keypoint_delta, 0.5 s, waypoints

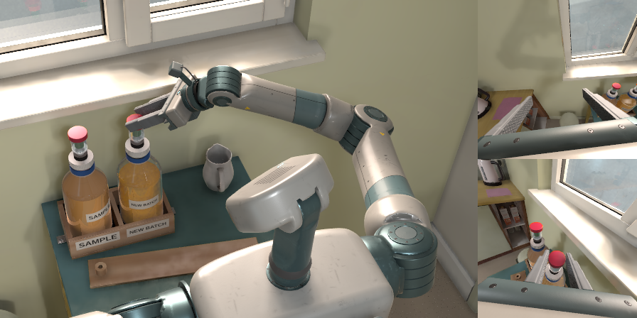R -177 1235 1313, -75 62 24, 30 0 95, 42. L -511 974 940, -43 59 69, 87 5 49, 128. Base. Camera 1598, 3 72 69, 100 -5 0

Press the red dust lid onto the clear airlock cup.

R497498503508506506502507488 L499500502500501500500501500 B500500500
